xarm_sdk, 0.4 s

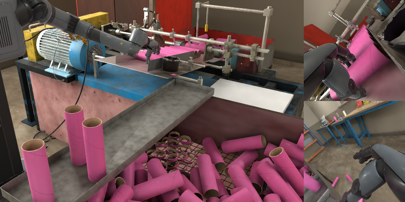R 369 -331 372, 76 47 -45, 49 -87 -8, 96, tips 17 -13 122, 29 106 123, 6 107 125, -18 107 121. L 231 772 281, -27 27 -92, 9 -95 -31, 62, tips 17 -8 124, 27 -87 125, 6 -86 125, -16 -86 121. Base. Camera 1272 -493 847, -57 69 -45, 77 63 -1
right.set_servo_cartesian([369.0, -330.9, 371.7, -170.1, -62.9, 20.4])
right.set_gripper_position(850)
right.move_thumb(16.8, -12.7, 121.9)
right.move_index(29.1, 106.0, 123.5)
right.move_middle(5.6, 107.0, 124.6)
right.move_ring(-18.0, 106.8, 121.1)
left.set_servo_cartesian([230.7, 772.0, 280.7, -161.6, 13.7, 9.8])
left.set_gripper_position(548)
left.move_thumb(16.5, -8.0, 124.0)
left.move_index(27.2, -86.7, 125.2)
left.move_middle(5.6, -86.0, 124.8)
left.move_ring(-16.0, -85.5, 121.1)
base.move(0.0, 0.0, 0.0)

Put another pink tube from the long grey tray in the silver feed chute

right.set_servo_cartesian([369.2, -330.5, 371.8, -170.1, -62.8, 20.4])
left.set_servo_cartesian([242.4, 761.6, 315.4, -161.8, 13.7, 9.7])
left.set_gripper_position(607)
left.move_thumb(17.2, -2.7, 123.4)
left.move_index(27.4, -87.1, 125.1)
left.move_ring(-16.3, -86.0, 121.1)
